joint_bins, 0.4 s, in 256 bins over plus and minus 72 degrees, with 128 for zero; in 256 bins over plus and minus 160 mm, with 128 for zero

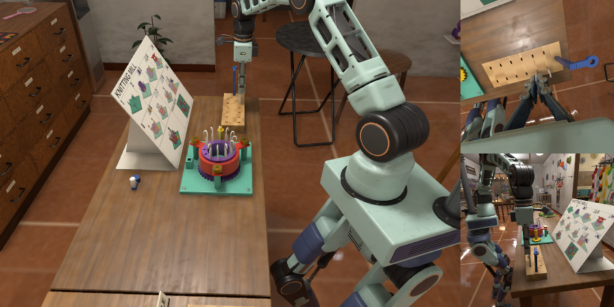R joints 76 49 -5 68 5 63 -62, 145 -610 959, 0 0 -100, -34 -94 0, 2. Torso joints 378. Base. Camera 532 463 1573, -24 -74 -63, -95 30 0

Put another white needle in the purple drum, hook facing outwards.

121 117 123 135 130 133 151 0 128 128 128 128
